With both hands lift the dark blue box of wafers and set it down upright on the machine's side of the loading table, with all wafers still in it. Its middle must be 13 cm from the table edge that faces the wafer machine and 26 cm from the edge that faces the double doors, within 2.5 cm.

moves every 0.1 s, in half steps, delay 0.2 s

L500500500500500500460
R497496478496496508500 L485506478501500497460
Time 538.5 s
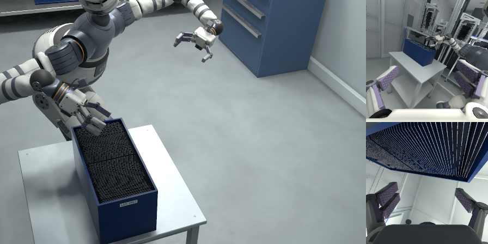C537 R456714522585550482504528596120e350716552 L522709637451507413416469545120e509688737

R494492444490492521500 L461514446503500491460
R492488421484488530500 L445522422504500488500
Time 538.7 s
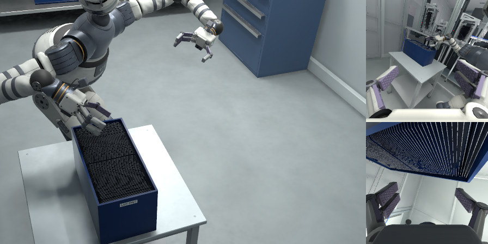C537 R456714522585550482504528596120e350716552 L522709637451507413416469545120e509688737

R493490415482486534500 L440524415505500487460
R495490417482486534500 L440524418505500487471
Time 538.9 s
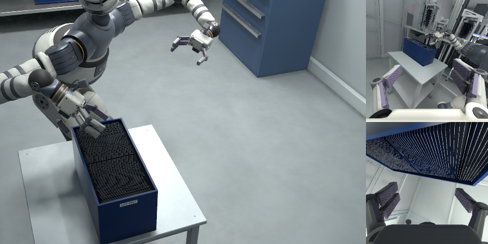C537 R455713515581557483498532595120e352714548 L517710630451510413415472545098e510687735

R495494414482488534500 L438522416505498487500
R498496415482488534500 L440522415504498485500
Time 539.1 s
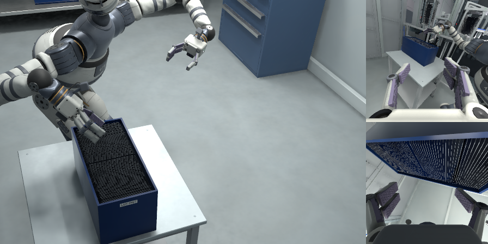C537 R454712507575564484488537592120e357710542 L511713621451513414414475545071e512686731

R499500416480488535500 L440524415504498485500
R502502417480488535500 L438524416504500485500
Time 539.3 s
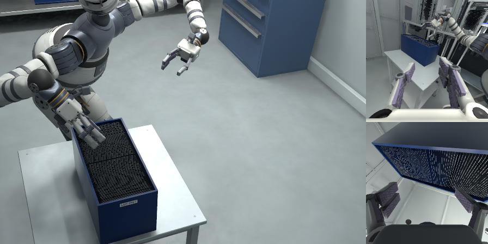C537 R454711498568572484479540589120e363706537 L505715613452517414413479544056e514685725

R503504418479490533500 L440522418504498488500
R504506417479490533500 L440522418504498488500
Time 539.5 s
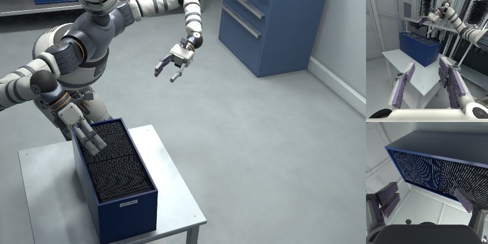C537 R454711490559578482469542585120e370703532 L499718604453521414412483544056e517684718

R506510419479488533500 L438522416505498487500
R508514420479488533500 L441522417504500485500
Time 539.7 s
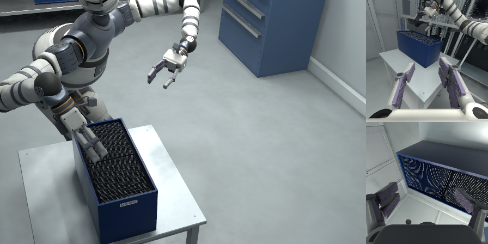C537 R454711482551584480461544581120e377700528 L492720595454524414411486544056e519684710

R510516421479488533500 L440522415503500486500
R511518420480490535500 L440524415504498488500
